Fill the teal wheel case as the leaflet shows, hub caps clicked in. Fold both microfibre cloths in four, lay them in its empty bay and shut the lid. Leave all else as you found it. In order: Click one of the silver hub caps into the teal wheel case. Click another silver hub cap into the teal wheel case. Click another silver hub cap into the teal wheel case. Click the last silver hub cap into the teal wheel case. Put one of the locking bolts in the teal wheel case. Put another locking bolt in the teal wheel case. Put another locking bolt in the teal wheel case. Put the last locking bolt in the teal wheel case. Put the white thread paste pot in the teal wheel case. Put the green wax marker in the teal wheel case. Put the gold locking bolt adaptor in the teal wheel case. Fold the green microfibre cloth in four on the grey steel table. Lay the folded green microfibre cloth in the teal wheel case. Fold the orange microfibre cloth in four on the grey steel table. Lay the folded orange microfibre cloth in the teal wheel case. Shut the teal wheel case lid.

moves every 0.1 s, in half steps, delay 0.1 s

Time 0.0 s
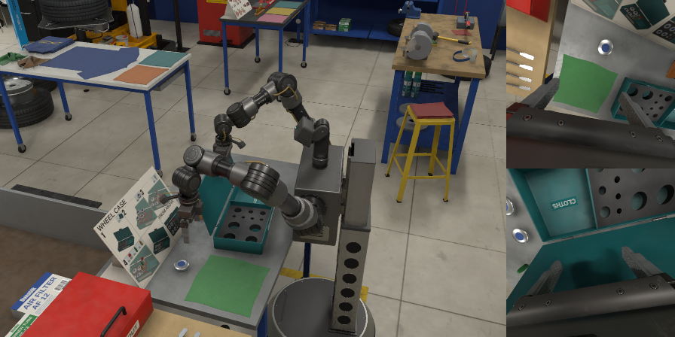C533 R466780686500600500481500402110e527696721 L443772575500600500519500598110e503707556

hold
E511492
E536473
E569449
E595430
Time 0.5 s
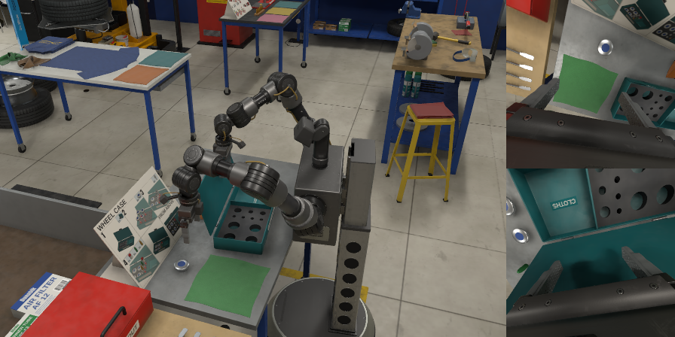C533 R466780686500600500481500402110e527696721 L443772575500600500519500598110e503707556

E603424
E589434
E558457
hold
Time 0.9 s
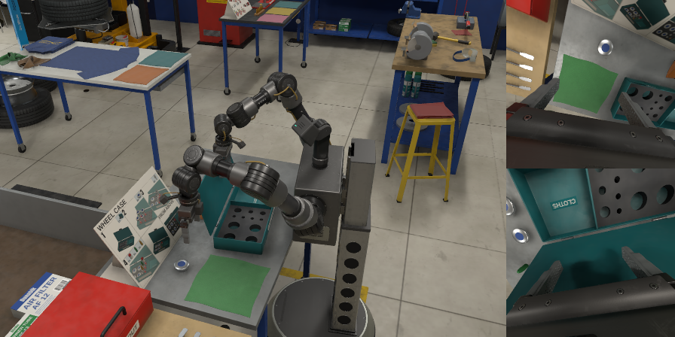C533 R466780686500600500481500402110e527696721 L443772575500600500519500598110e503707556

hold
hold
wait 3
E499500
E486501
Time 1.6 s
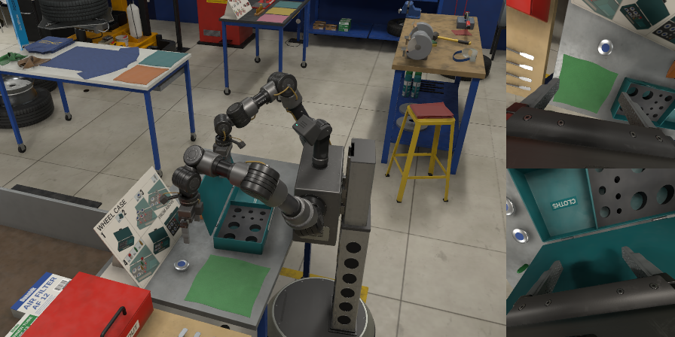C533 R466780686500600500481500402110e527696721 L443772575500600500519500598110e503707556

E461503
E429505
E397507
E370509
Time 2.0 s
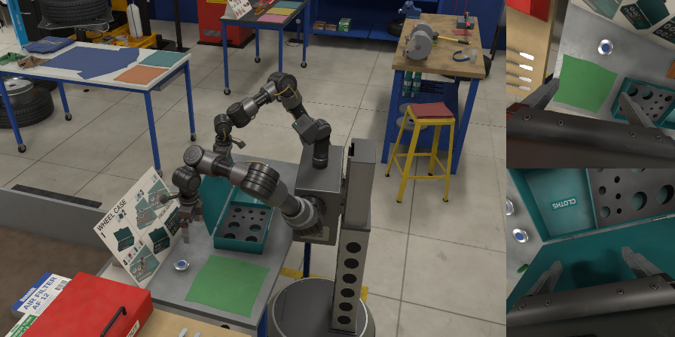C533 R466780686500600500481500402110e527696721 L443772575500600500519500598110e503707556

E352511
E343512
E343512
E355510
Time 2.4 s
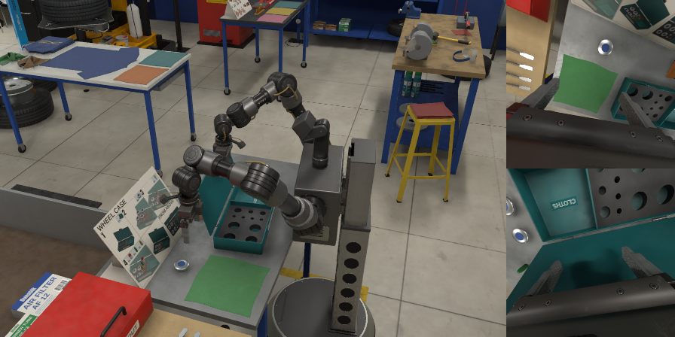C533 R466780686500600500481500402110e527696721 L443772575500600500519500598110e503707556

E375509
E404507
E438505
hold
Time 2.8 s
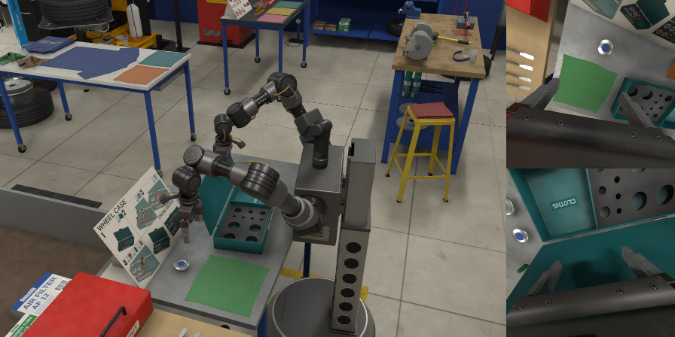C533 R466780686500600500481500402110e527696721 L443772575500600500519500598110e503707556

hold
hold
hold
hold
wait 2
